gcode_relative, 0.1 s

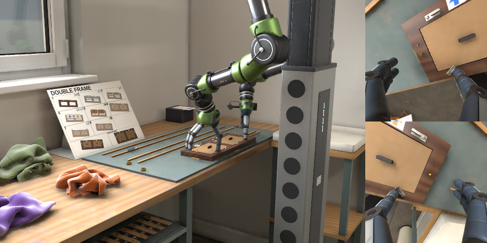R 217 -167 56, 9 -15 -98, 49 -85 17, 113, tips 0 -66 145, 12 64 147, -12 64 146. L 218 177 57, 8 15 -99, -49 -85 -17, 113, tips 0 66 145, 12 -64 147, -12 -64 147. Base. Camera -673 1575 508, 57 -80 -21, -82 -58 0

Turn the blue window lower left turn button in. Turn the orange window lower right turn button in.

T1 G91 G1 X2.5 Y-3.1 Z-0.1 A0.0 B0.0 C0.0 S111.7
T2 G91 G1 X3.1 Y2.8 Z-0.1 A0.0 B0.0 C0.0 S112.3
